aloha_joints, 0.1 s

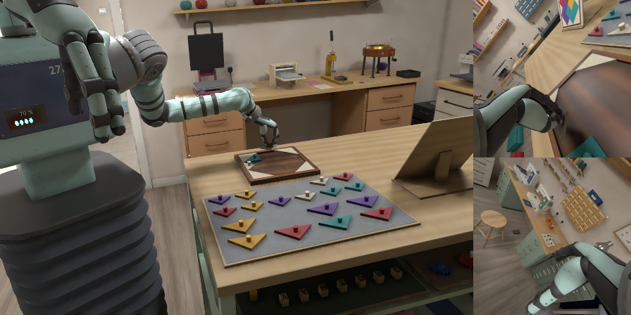R joints 122 48 -92 94 -116 87 -131, 502 -43 443, 0 0 -100, 100 0 0, 81, tips 13 -10 103, 18 89 104, 3 90 105. L joints -44 21 64 98 66 -68 22, -37 698 66, 0 1 -100, -41 -91 -1, 3, tips 13 -32 104, 20 -45 105, 5 -49 105. Torso joints 367. Base. Camera 829 -135 522, -73 57 -39, 64 77 -6
[-0.764, 0.361, 1.111, 1.706, 1.153, -1.180, 0.376, 0.03, 0.013, -0.032, 0.104, 0.020, -0.045, 0.105, 0.005, -0.049, 0.105, 2.130, 0.834, -1.606, 1.648, -2.024, 1.510, -2.293, 1.00, 0.013, -0.010, 0.103, 0.018, 0.089, 0.104, 0.003, 0.090, 0.105, 0.367, 0.000, 0.000, 0.000]

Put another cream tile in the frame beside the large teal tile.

[-0.765, 0.366, 1.134, 1.633, 1.184, -1.144, 0.287, 0.00, 0.012, -0.038, 0.102, 0.019, -0.042, 0.104, 0.005, -0.046, 0.104, 2.128, 0.834, -1.606, 1.648, -2.025, 1.509, -2.293, 1.00, 0.013, -0.010, 0.103, 0.018, 0.089, 0.104, 0.003, 0.090, 0.105, 0.368, 0.000, 0.000, 0.000]
